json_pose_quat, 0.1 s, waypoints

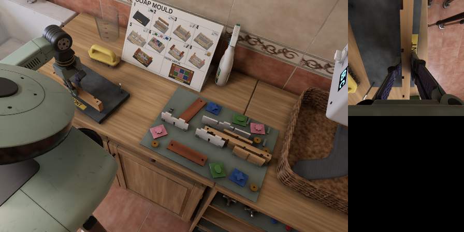R 447 294 87, 0 0 -100, -100 2 0, 20. Base. Camera 71 -371 911, 50 27 -82, 56 -82 7
{"arm": {"position": [0.447, 0.294, 0.087], "rotation": [0.000, 0.700, -0.714, -0.001], "gripper": 0.020}, "base": [0.000, 0.000, 0.000]}

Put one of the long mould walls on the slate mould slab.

{"arm": {"position": [0.447, 0.294, 0.081], "rotation": [0.000, 0.704, -0.710, 0.000], "gripper": 0.000}}
